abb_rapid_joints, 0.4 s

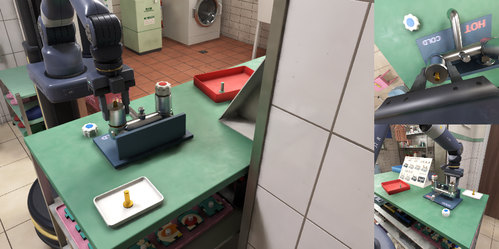R joints 5 44 70 1 66 -2, 587 -47 124, 0 1 -100, 6 100 1, 49. Torso joints 525. Base. Camera 1280 -358 552, -66 53 -54, 63 78 1
MoveAbsJ [5.4,44.4,69.6,0.8,65.9,-2.3], vmax, fine, tool0;
g_MoveTo 48.7;
Set_torso [525.4];
Set_base [0.0,0.0,0.0];

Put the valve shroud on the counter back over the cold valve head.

MoveAbsJ [5.4,44.9,69.9,0.7,65.1,-2.3], vmax, fine, tool0;
g_MoveTo 39.2;
Set_base [0.0,-0.1,0.0];
